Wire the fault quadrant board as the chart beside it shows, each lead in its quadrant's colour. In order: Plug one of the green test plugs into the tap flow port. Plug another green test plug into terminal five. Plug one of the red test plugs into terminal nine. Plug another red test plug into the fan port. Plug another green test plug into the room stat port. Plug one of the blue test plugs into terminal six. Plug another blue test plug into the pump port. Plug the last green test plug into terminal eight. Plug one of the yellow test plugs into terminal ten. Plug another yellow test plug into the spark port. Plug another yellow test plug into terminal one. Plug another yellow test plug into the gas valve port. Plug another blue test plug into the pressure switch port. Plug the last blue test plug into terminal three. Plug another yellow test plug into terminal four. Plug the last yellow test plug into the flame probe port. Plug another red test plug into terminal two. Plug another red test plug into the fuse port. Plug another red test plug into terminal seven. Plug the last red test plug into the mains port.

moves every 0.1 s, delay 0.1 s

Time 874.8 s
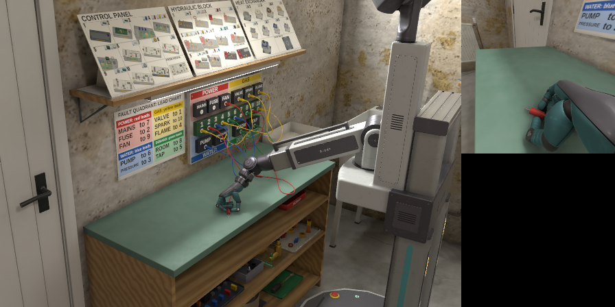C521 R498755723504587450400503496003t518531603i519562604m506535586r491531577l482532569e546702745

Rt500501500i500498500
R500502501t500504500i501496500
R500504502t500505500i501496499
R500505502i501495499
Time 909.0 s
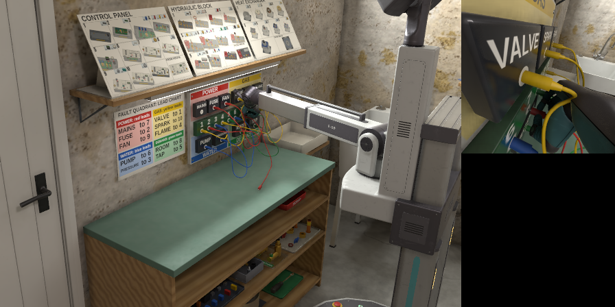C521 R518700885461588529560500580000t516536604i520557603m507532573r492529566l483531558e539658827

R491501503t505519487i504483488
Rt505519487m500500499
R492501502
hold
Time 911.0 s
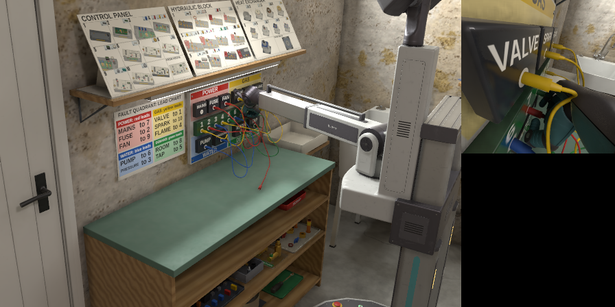C521 R519699884461587528560501580013t518526604i517571605m506536587r492531578l482532570e540657826

R529488480t498490499
R534486478t499501499
R535485474500499500500t500505498
R535485471500497500500t501506498
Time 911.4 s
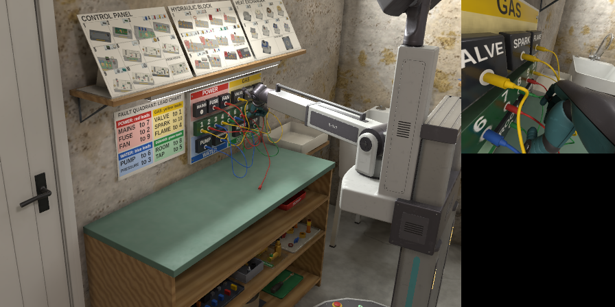C521 R530695876461587529560500580026t516514607i517575605m506536587r492531578l482532570e551653817

R531489469501492500500
R525496467501487500500
R518507466501483499500t500501500
R512515468501481499500
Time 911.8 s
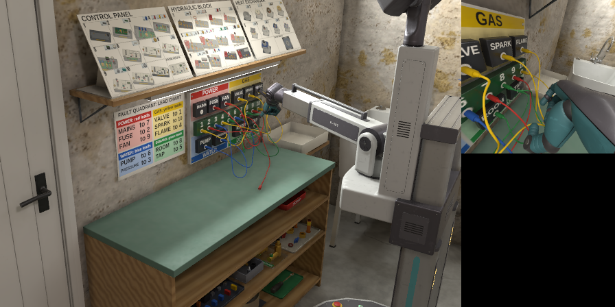C521 R543690863457587525550499586020t517520605i517575605m506536587r492531578l482532570e567650804

R508520470501481500500
R507522472500481500500
R506523473500481500500
R504523474500481500500
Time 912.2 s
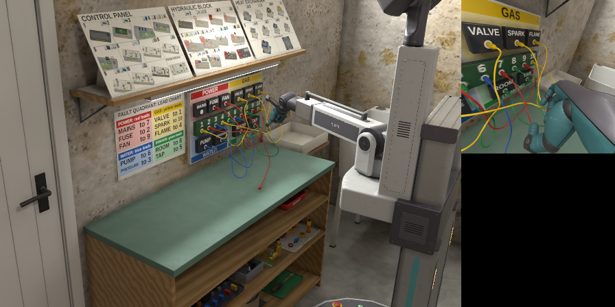C521 R548698849453587515525497597020t517521605i517575605m506536587r492531578l482532570e581657793

R502524475499481499500
R501524477499480499500
R501523477499480499500
R500523478499480500500
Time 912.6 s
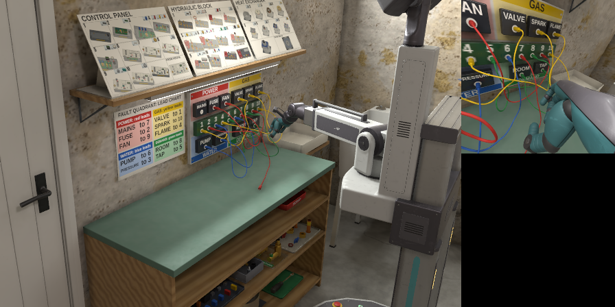C521 R549708837452587501497497600020t517521605i517575605m506536587r492531578l482532570e589665788

R499522479499481500500
R498522479499480499500
R498521480498480499500
R497520481498481499500
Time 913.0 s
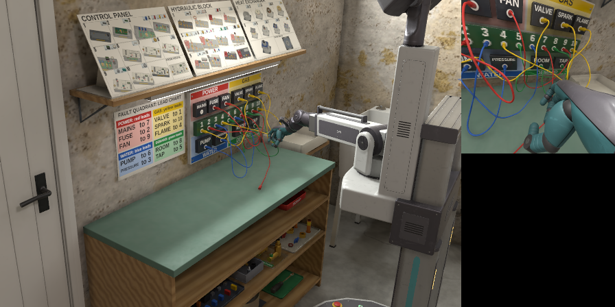C521 R549717827454588488469497595020t517521605i517575605m506536587r492531578l482532570e595672786

R496519481499480499500
R495519482499480500500
R494518483498480500500
R494518483498480499500
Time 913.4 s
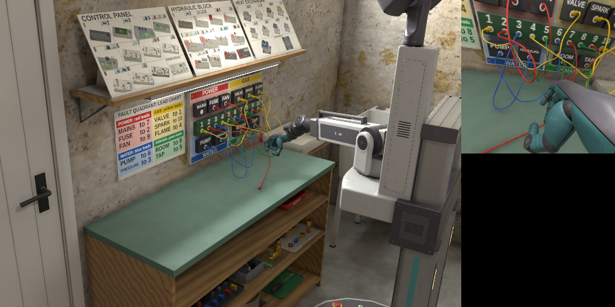C521 R548725819460588475443498582020t517521605i517575605m506536587r492531578l482532570e597678788

R493517483498481499500
R493516484498481499500
R492516485498481499500
R491515485498481499500
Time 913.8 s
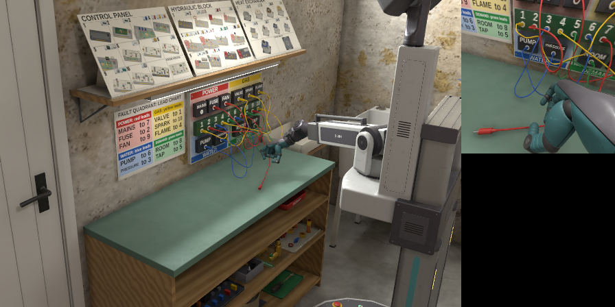C521 R546733811470588463423500563020t517521605i517575605m506536587r492531578l482532570e595684792

R490514485499481500500
R490514485499480500500
R489514485498480499500
R488513486498481499500
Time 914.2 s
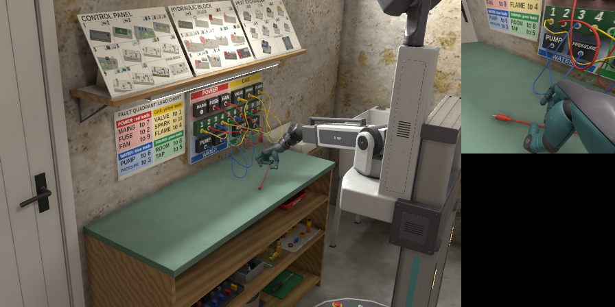C521 R543739804483588456408501539020t517521605i517575605m506536587r492531578l482532570e589689797

R487512487498481500500
R487511487498482500500
R489510489499485500500
R491507492499489500500
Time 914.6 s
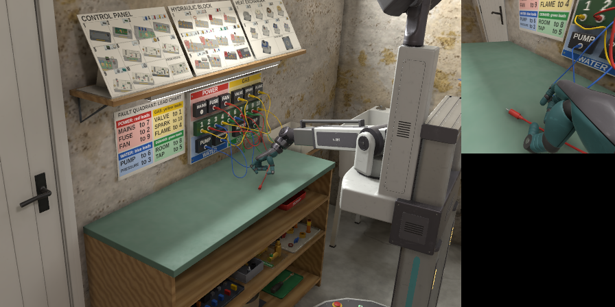C521 R538744797496587450401503512020t517521605i517575605m506536587r492531578l482532570e580694801

R495504496499494500500
hold
hold
R500503493500506500500t500501499i500499500
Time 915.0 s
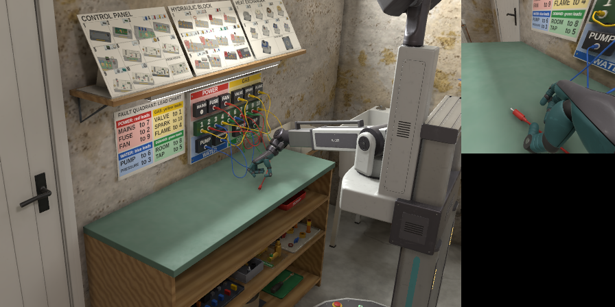C521 R536746795502586450400503501020t517521605i517575605m506536587r492531578l482532570e575696803

R500506485500512500500t500504499i500495500
R501508480501515500500t500504499
R501510480501516500500t501504499i501495500
R500512484500512500500i501495499
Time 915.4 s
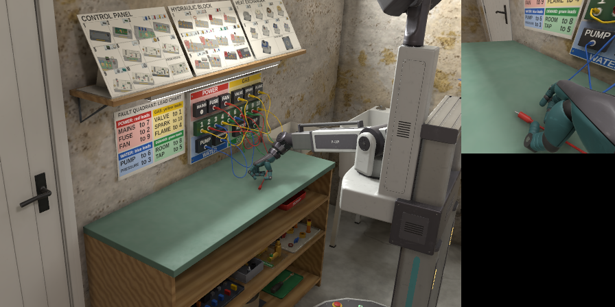C521 R536748790495587450401503515015t517524605i517571605m506536587r492531578l482532570e579698794

R500513491500507500500t500502500
R499513496t500502500i500497500
R499512498500501500500t500503500
R499508499t500501499i500498499
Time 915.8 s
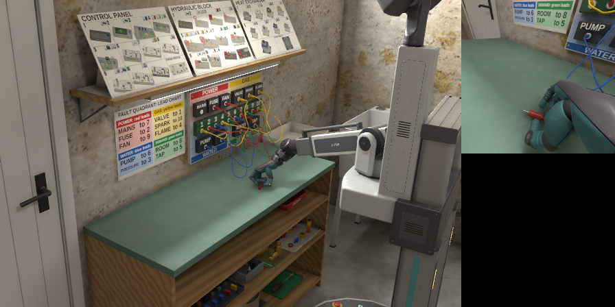C521 R536753785488587451404502527010t517527604i518567605m506536587r492531578l482532570e582702785

Rt500507497i501492496m500499497r500499497l501500498
Rt500501500i500499500m500501500r499500500l501500501
Rt500504499i500497499m500500499r500500499l501500500
Rt500498502i500500502m500501502r500501501l500501502
